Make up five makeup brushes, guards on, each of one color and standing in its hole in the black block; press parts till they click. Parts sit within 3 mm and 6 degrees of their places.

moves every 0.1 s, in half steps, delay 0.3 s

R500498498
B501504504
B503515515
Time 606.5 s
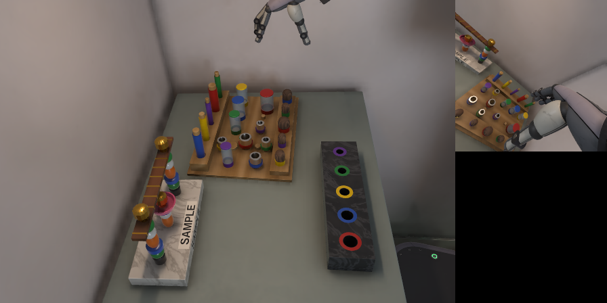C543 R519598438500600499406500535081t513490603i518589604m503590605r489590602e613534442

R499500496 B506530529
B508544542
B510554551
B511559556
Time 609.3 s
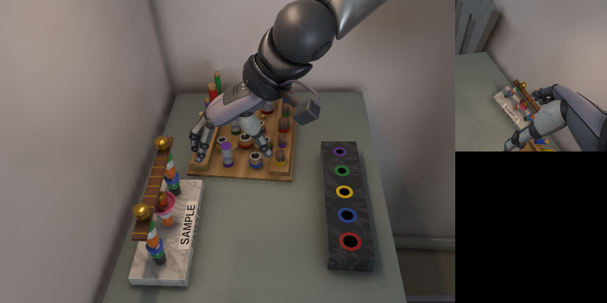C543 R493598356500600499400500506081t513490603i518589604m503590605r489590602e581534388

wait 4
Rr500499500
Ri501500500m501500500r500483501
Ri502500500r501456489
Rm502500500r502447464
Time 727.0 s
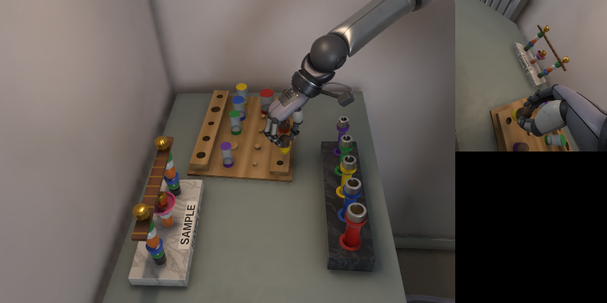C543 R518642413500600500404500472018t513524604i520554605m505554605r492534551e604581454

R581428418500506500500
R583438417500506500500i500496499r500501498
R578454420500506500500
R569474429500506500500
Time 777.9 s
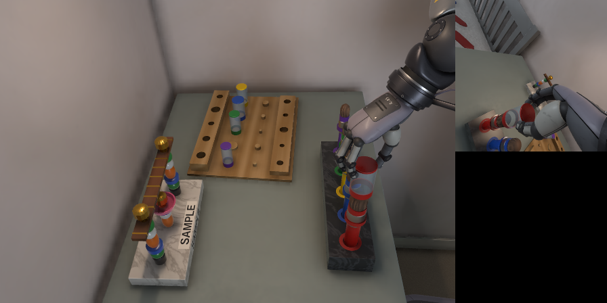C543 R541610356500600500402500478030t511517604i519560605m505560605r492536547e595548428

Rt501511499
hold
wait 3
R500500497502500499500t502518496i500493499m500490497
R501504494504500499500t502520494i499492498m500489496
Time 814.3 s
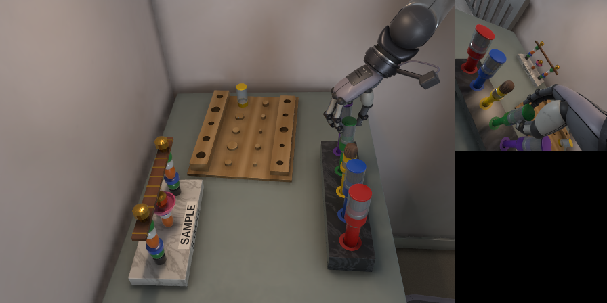C543 R547626401500600499401500485030t512517605i522558605m507560605r491536547e624576457

R488464514500504500500t500499500i499501500m499502500
R478452534500510500500r500500501
R460452560500518500500i500501500m500501500r500500501e503500500
R444460586500526500500e500500500
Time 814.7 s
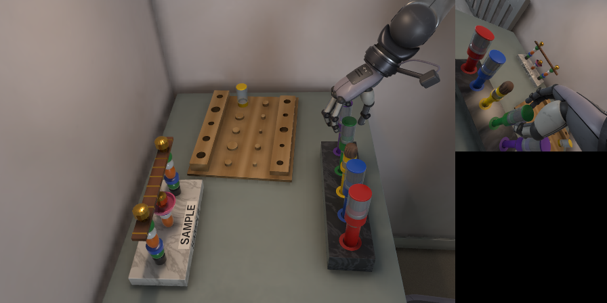C543 R547625401500600499401500485039t513513605i520565605m506565605r492534554e624575457

R432476603502532499500e490500500
R426490612502534499500
R426502615503536500500
R424510616503536500500
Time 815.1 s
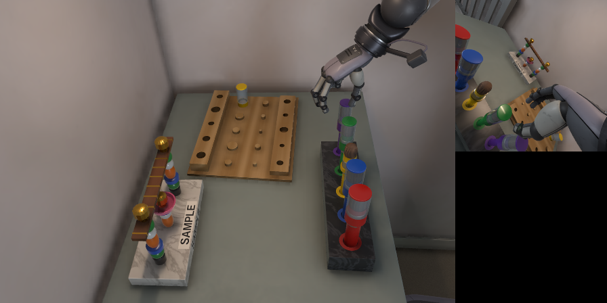C543 R541618409500600499400500493041t513512605i520566605m505566605r492533555e625575457

R425516617503536500500
R424518616501534502500
R426522615501534502500
R426526615501534502500
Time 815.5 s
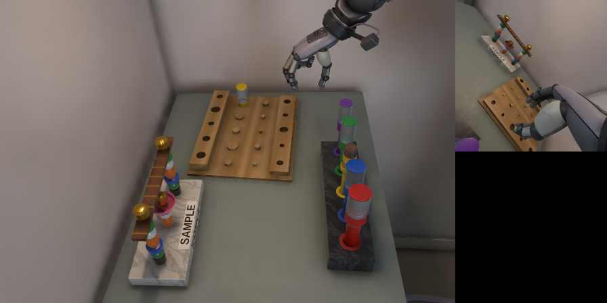C543 R529617427500600499401500512041t513512605i520566605m505566605r492534555e621574457

R427532614503534500500
R427536614503534500500
R428542611503534500500
R428550608501534502500e413532470
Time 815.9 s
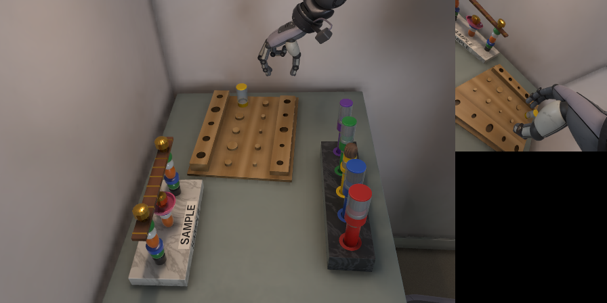C543 R517621446500600499405501531041t513512605i520566605m505566605r492534555e613572454

R432560600501530502500
R439572590501528502500
R452580573503522500500
R465580553503518500500
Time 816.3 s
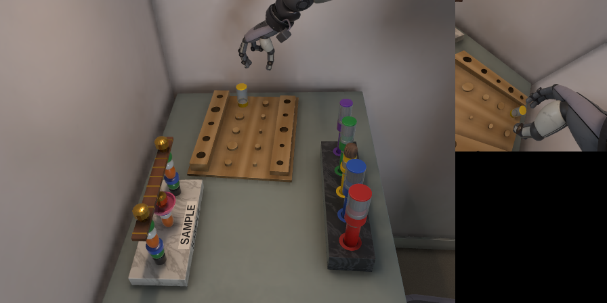C543 R506628465501600499412501548041t513512605i520566605m505566605r492534555e600573450

R477572532
R487558517501506502500
R495540506
hold
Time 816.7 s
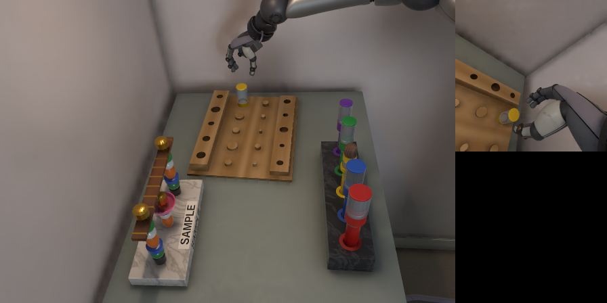C543 R497640478501600500420501560041t513512605i520566605m505566605r492534555e587582444

R502508499
hold
hold
hold
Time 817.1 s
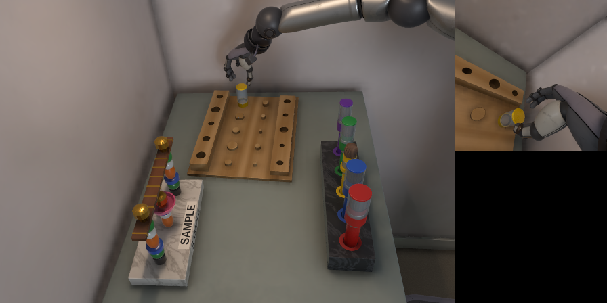C543 R495648481501600500421501562041t513512605i520566605m505566605r492534555e583588441

hold
hold
hold
R503496498
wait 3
R503506498
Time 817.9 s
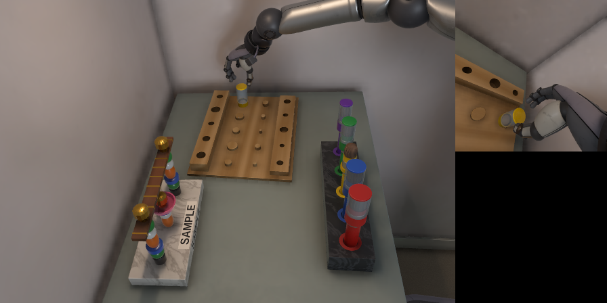C543 R495648481500600500421500562041t513512605i520566605m505566605r492534555e583588441

R503516498
R503528498
R502532496t500505500i500496500m500496500
R500526497i500495500m500490500
R500516497t500505500i500495500m500495500
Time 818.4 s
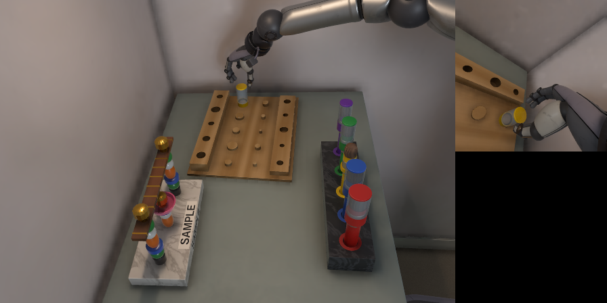C543 R496650481500600500421500562041t513512605i520566605m505566605r492534555e583588442

Rt500505500i500495500m500495500
Rt500505500i500495500m500497500
Rt500505500i500496500
Rt500503499i500499499m500499499
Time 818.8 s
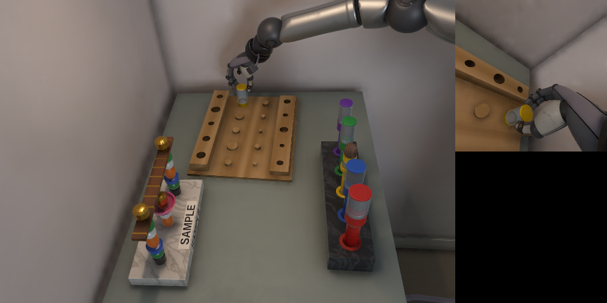C543 R496654481500600500421500562030t513517605i520561605m505559605r492534555e582591441

Rt500507498i499498499m500497499r500501498
R500494497t501511497i499496499m500495498r500500497
R502482496
R504464492t501510498i500494499m500494498r500500498
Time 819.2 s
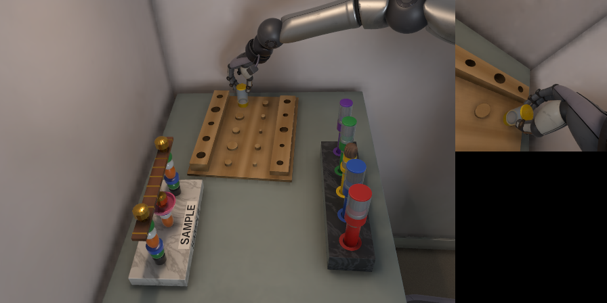C543 R496654481500600500421500562026t513520605i520558605m505558605r492534555e582591441

R513442480r500500498e529458519
R519420466501498502500r500500498e543438525
R533408443501494502500i499495499r500500498e561426532
R542404422500492500500e573424531
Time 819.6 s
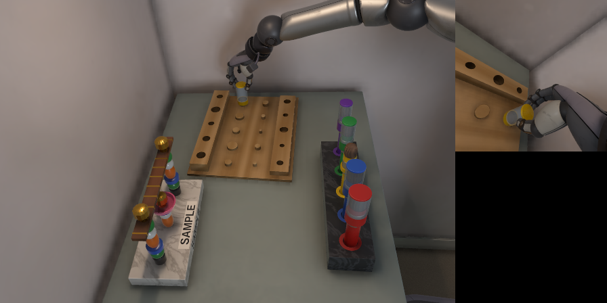C543 R496651480500600500421500562024t513521604i520557605m505558605r492534552e583590441

R551408405500490500500r500500498
R556414394500488500500
R560424386500488500500
R562432382499488498500r500501499
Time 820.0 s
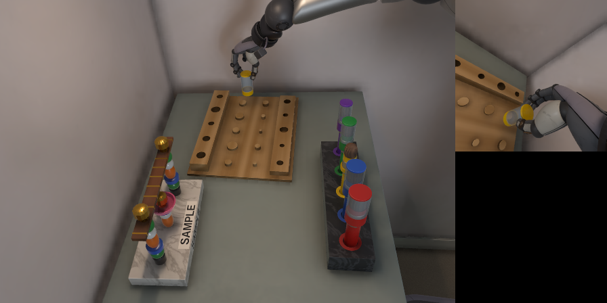C543 R500638471500600500420499560024t513521604i520557605m505557605r492534550e591579446

R564438381499488498500
R564442378499488498500e550472508
R564446378499488498500r500501499e544478505
R563448376499488498500
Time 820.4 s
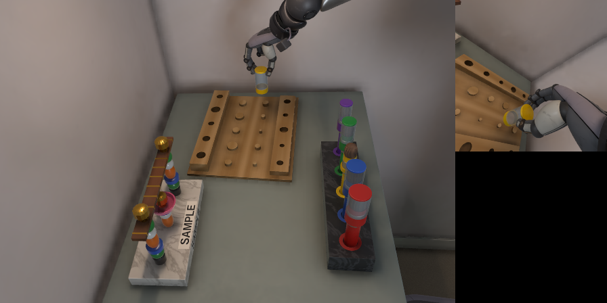C543 R510625454499600501416499554024t513521604i520557605m505557605r492534548e603569449

R564450375499486498500
R564452375499486498500
R564454375499486498500
R564454375500488500500e511466484
